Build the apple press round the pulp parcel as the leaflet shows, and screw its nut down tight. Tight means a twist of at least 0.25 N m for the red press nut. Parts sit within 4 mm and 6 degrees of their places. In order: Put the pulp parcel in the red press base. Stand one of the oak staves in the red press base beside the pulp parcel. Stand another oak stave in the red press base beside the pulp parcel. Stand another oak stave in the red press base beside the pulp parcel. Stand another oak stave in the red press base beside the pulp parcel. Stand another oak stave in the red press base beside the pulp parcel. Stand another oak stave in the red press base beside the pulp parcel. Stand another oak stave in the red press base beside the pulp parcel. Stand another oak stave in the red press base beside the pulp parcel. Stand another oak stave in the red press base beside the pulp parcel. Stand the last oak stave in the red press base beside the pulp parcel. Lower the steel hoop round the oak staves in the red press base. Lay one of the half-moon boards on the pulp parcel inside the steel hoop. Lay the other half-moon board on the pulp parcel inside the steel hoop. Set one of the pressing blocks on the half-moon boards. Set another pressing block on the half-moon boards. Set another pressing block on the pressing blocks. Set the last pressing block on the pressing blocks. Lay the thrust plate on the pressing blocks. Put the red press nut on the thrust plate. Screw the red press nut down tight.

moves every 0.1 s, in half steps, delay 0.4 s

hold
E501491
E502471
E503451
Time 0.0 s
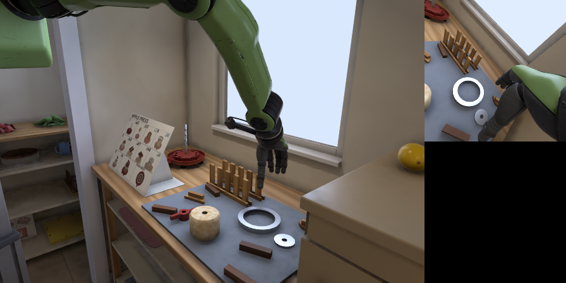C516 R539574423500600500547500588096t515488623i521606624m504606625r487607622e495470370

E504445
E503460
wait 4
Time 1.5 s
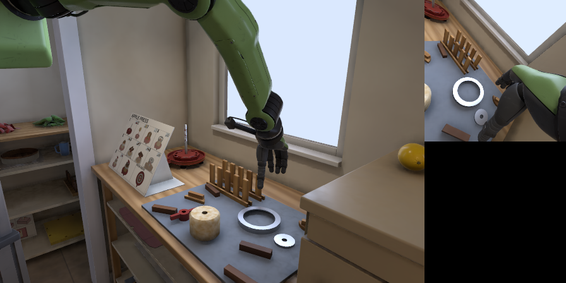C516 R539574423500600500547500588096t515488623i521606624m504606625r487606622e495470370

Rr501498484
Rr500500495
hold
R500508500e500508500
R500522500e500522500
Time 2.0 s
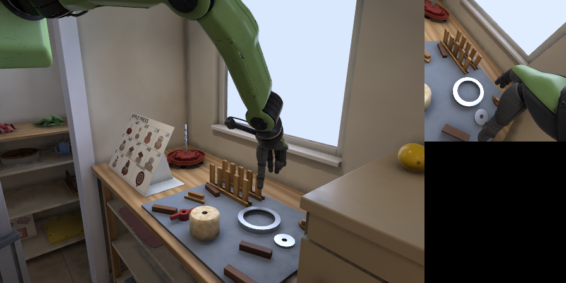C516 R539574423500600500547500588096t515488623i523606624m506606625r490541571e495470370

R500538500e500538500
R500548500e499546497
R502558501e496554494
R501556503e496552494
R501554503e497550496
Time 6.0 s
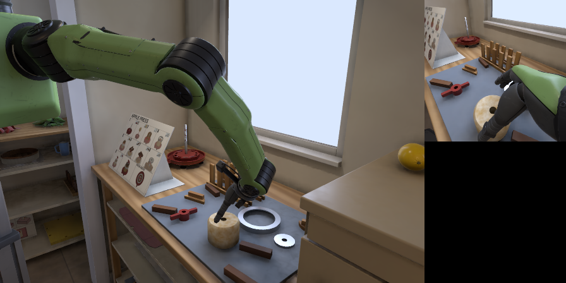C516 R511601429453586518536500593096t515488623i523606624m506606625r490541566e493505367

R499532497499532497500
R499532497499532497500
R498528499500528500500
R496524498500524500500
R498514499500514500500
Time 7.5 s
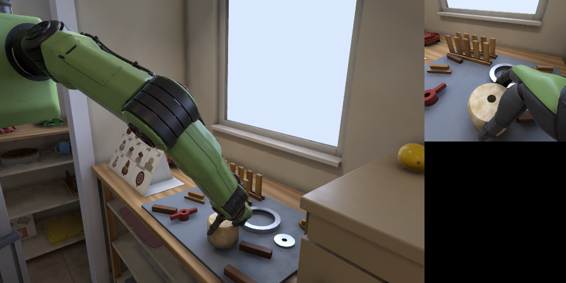C516 R511614429466587536573500569093t515489623i524598625m506596625r490541565e483519356

Rr500500497
hold
Rr500501497
hold
R500492500500492500500
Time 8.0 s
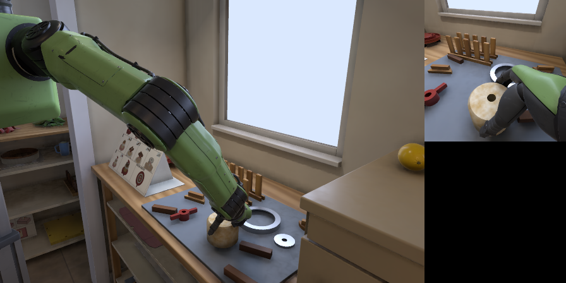C516 R511614429465587536573500569086t515496624i524598625m506596625r490541561e482519356

R501480503500480500500r500501498
R506466505500470500500
R513456506499466502500
R530444506500470504500
R554430509501478507500t503530500r500501500
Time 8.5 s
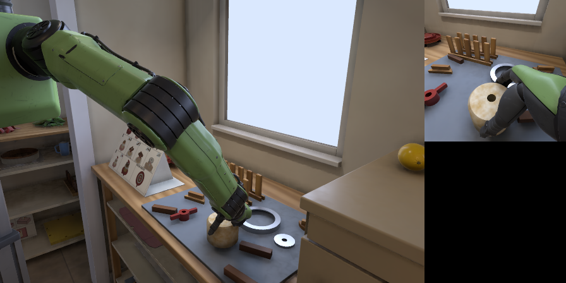C516 R511614429465587536571500570086t514496624i524598626m506596625r490542557e483518356

R572422508500488509500
R576422508499498511500
R573422509499504511500
R572420508498506508500
R570418507496506507500
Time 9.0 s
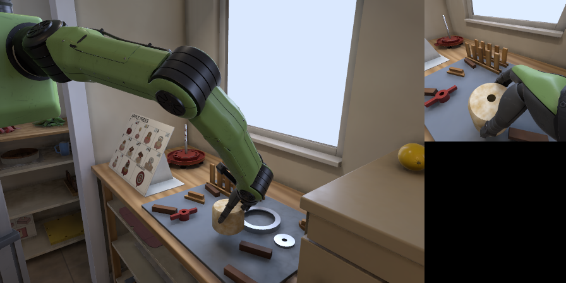C516 R517602430455585526552502586086t514495624i524598626m506596625r490543556e492507365

R569416505497508505500t504530501i498482501
R565416503498508504500
R564414500498510504500
R563412499497512501500
R561410499497512501500
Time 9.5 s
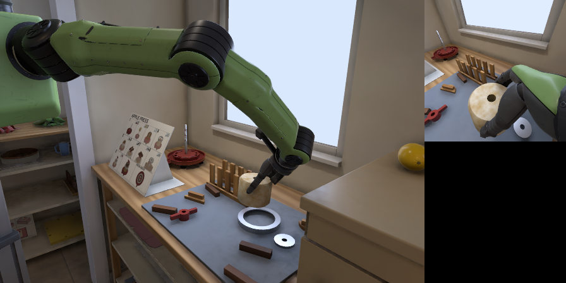C516 R536581432448582525553507585086t514496624i524597626m506596625r490544556e498497375

R557410497496514498500
R557408497497516496500
R555408496498518495500
R555408496498520495500
R555410496499524493500
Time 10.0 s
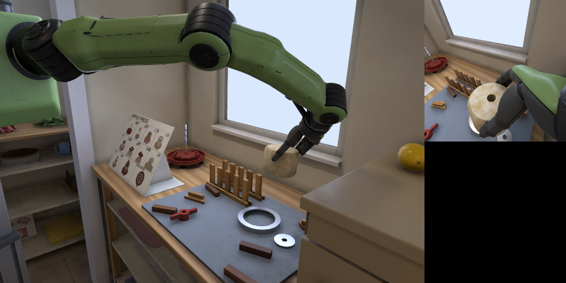C516 R553559432449581528560510579086t515495624i523597625m506595625r490544556e500489383

R556410499500526491500
R559412498502528487500
R559412498503530486500t501530501i500482501
R546432496503526488500
R523464498
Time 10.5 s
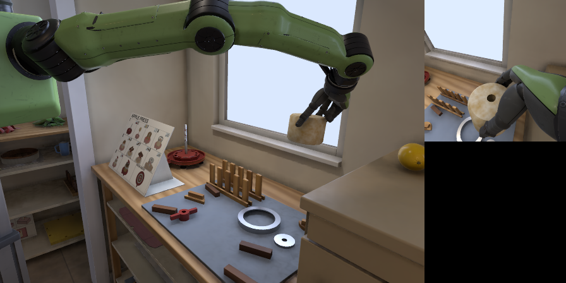C516 R568536432458584535573509567086t515495624i523597625m506595625r490544556e501482389

R504490500501504498500
hold
hold
hold
hold
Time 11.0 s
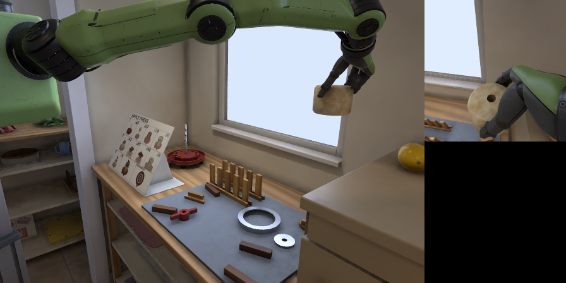C516 R581519431474586544586500550086t514495624i524597625m506595625r490544556e501478393

hold
Rt504531501
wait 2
R496494500 B500500502
B500500509
B500500519
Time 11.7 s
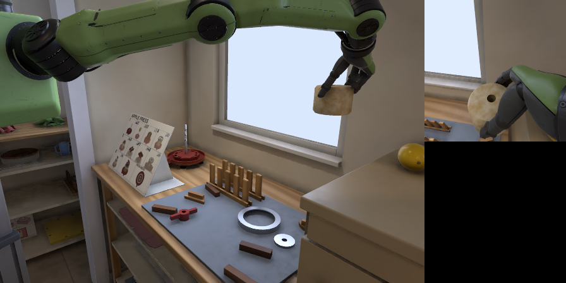C516 R582519432475586544587500550086t515495624i524597625m506595625r490544556e501478393

R496496503500500500500 B500500530
R497496505 B500500539
R497496505 B500500548
R497496505 B500500556
B500500563
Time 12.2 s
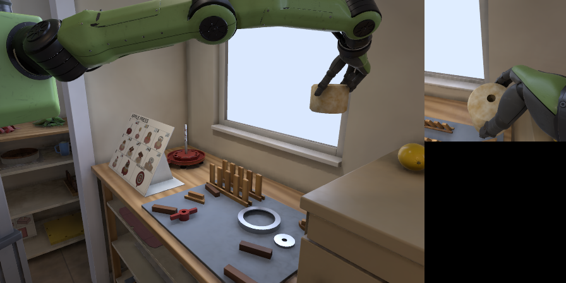C516 R581519438473586543585500553086t515495624i524597625m506595625r490544556e502478396

R496496502 B500500569
R496496502 B500500575
B500500579
B500500582
B500500584
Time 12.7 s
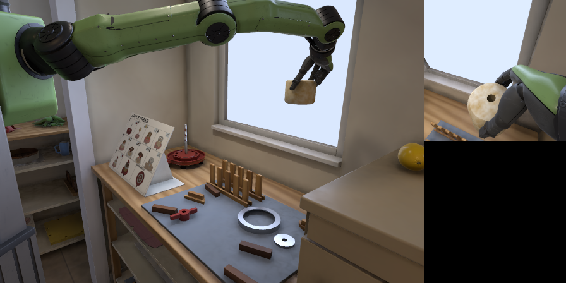C516 R572519479465586537573500568086t515495624i524597625m506595625r490544556e503477419

B500500585
B500500585
B500500583
B500500580
B500500575
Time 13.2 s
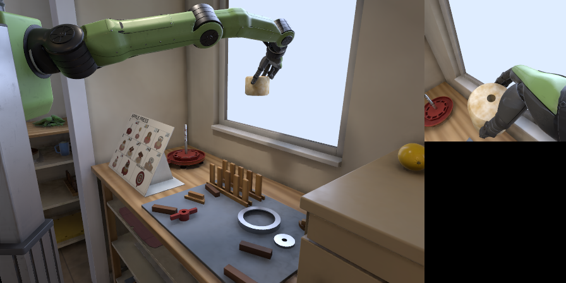C516 R544519533456586525550501587086t515495624i524597625m506595625r490544556e495477456

B500500569
B500500563
B500500556
R501496496t502530501 B500500548
B500500538
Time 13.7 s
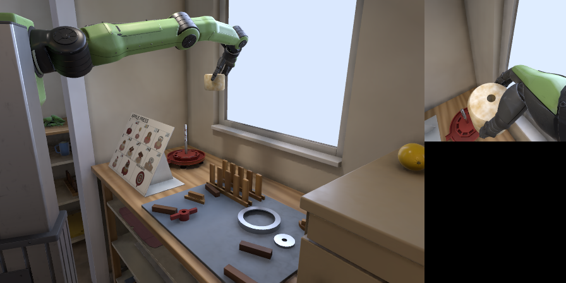C516 R502519577451586511523501597086t515495624i524597625m506595625r490544556e477477489

B500500528
R503496495 B500500519
hold
R504496496
hold
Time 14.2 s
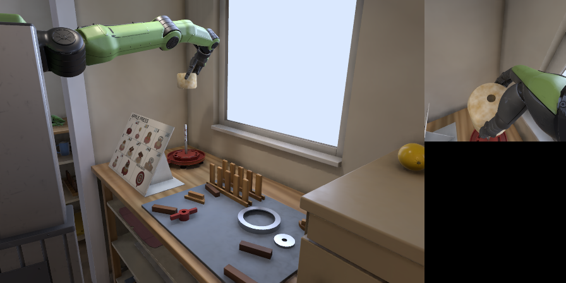C516 R471519597449586502506501600086t515495624i524597625m506595625r490544556e461477508

hold
hold
hold
hold
R500500498
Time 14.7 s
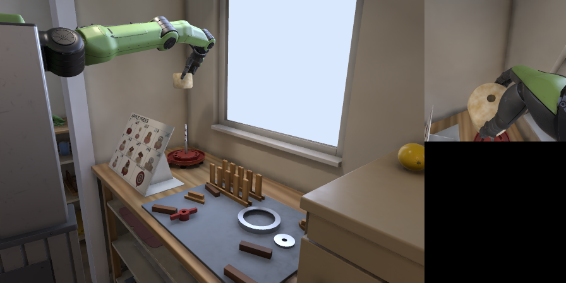C516 R468519599449586502504500600086t515494624i524597625m506595625r490544556e458478510

R500510498e500514500
R500524498e500530500
R500536498e498542500
R500544500e500546500
R498554498e502548498
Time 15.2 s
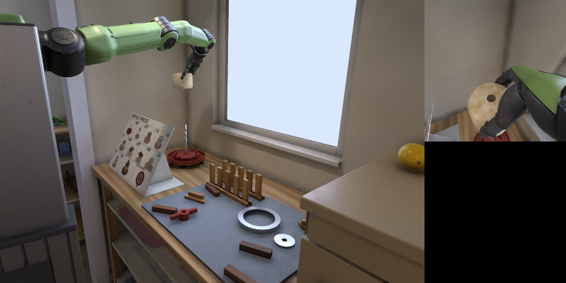C516 R468519599449586502504500600086t515494624i524597625m506595625r490544556e458478510

R498550498e502546500
R500542498e500544500
R500536498e498542500
R498538498e500542500
R498540498e500542500
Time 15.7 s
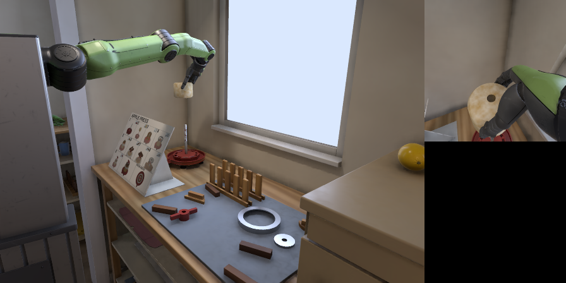C516 R468532599449586501504500600086t515494624i524597625m506595625r490544556e458488510

R500540498e500542500
R500536498e500542500
R500538498e500542500
R498538498e500542500
R500538498e500542500
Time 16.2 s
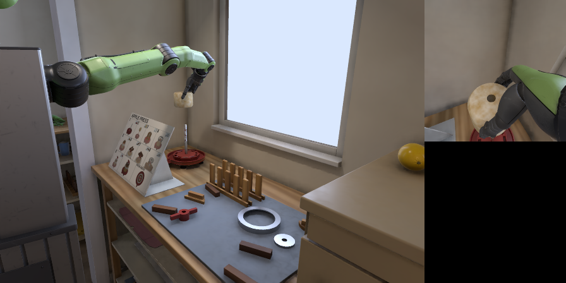C516 R467543599449586502504500600086t515494624i524597625m506595625r490544556e458499510

R500538498e500542500
R500538498e500542500
R498534498e498542500
R498526498e496540502
R500514498i499483502m499486500e496526502
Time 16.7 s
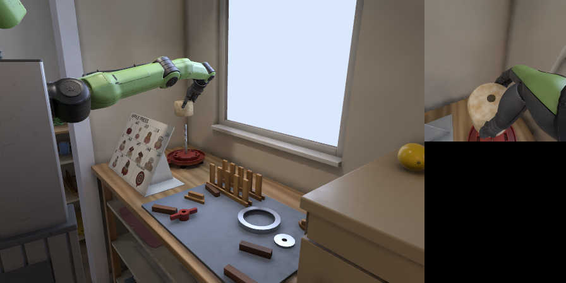C516 R468554599449586502504500600086t515495624i524597625m506595625r490544556e458511510

R500502498
hold
hold
hold
hold
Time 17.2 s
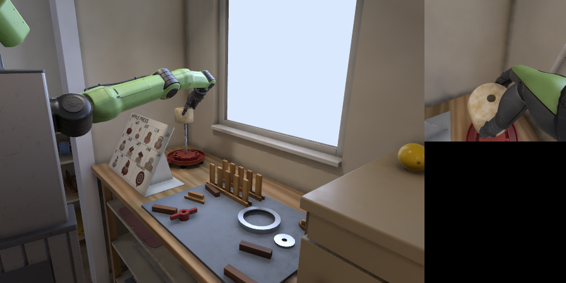C516 R468562599449586502504500600086t515495624i524597626m505595626r490544556e458521510

R502506498500502500500
R506516497
R506522497500502500500
R506522497500502500500t501529501
R502522498500502500500
R500520498
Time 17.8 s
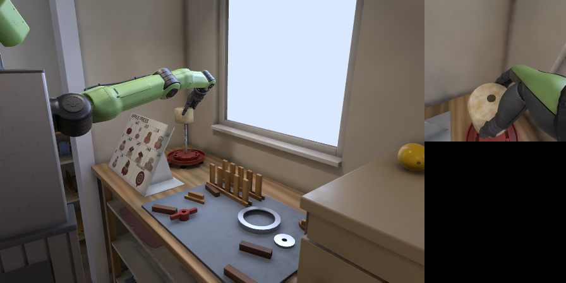C516 R468562599449586502504500600086t515495624i524597626m505595626r490544556e458521510

R500510498
hold
hold
hold
hold
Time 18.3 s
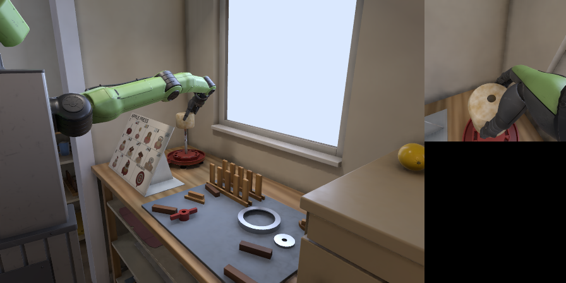C516 R469569599449586503506500600086t514495624i524597626m505595626r490544556e460523509

hold
R498496500
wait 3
R502536498502504502500
R502576496502510504500
R502600496502514504500
R502594498502518502500
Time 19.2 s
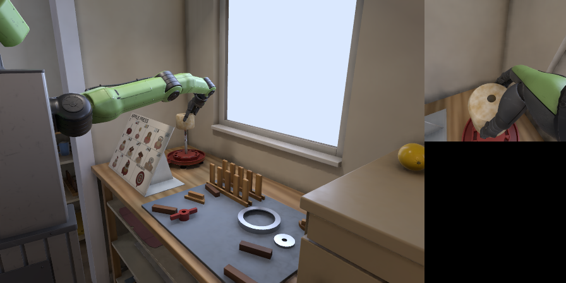C516 R469569599450586503506500600086t514495624i524597626m505595626r490544556e460523509

R500582496502520500500
R498568496500518500500
R498550496500516500500t504529501
R500536498500514500500
R500526498500512500500
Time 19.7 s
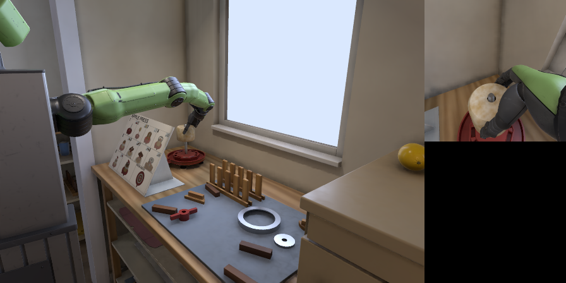C516 R469588599448585509515499599086t514495624i524597626m505595626r490544556e464528505

R500520498500510500500
R500516498500508500500
R500514498500506500500
R500508498500504500500
hold
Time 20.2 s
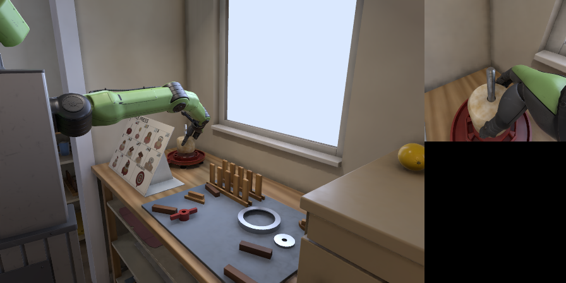C516 R469601598450585516529499596086t515495624i524597626m505595626r490544556e467532503

hold
Rt501529501i499482501
hold
hold
R498498500t501515502i500491501m500493500
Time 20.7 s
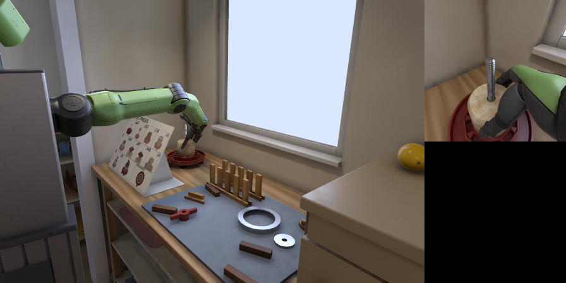C516 R469605598451585518534499594086t515495624i524597626m505595626r490544556e467533503

Rt501500500i500501500m500499500
Rt501499500i500502500m500502500
Rt501498500i500503500m500503500
Rt501497500i500501501m500504500
R500500500t501494499i500505499m500509500r500499502
R500502500500500500500t500496499i500505499m501508500r500499505
Rr500499505
Rt500501500m501502499r500499505
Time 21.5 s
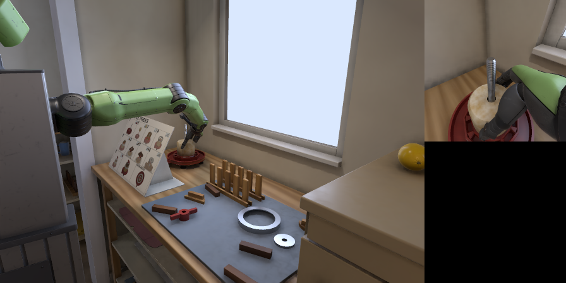C516 R469604598451585518534499594092t515492623i523599626m505597626r490544556e467533503

Rr500499505
Ri500501500r500498504
Rr500499503
hold
Rr500500502
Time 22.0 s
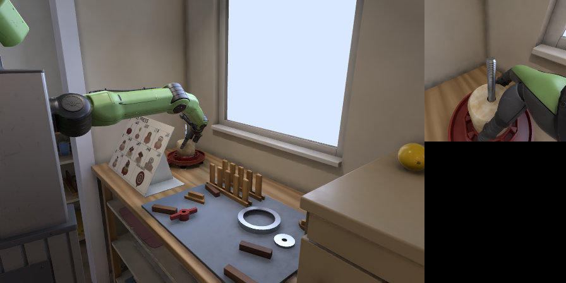C516 R469605598451585519534499594096t515487623i524605624m506606626r490542561e467533503

hold
hold
R498500500
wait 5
Rr500499501
hold
hold
Rr499500501
hold
hold
Rr500501500
hold
hold
Rr501500500
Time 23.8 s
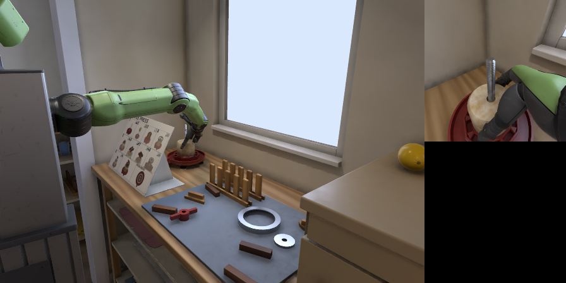C516 R469604598451585519534499594096t515488623i523605625m506606625r490540566e467533503

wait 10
Rr499500501
hold
hold
hold
hold
Rr501500500
hold
hold
R500492500500496500500
R500476500500490502500
R500454504500486502500
R500436504500482504500
R500440502500484502500
R500468498500490502500
R500492498
hold
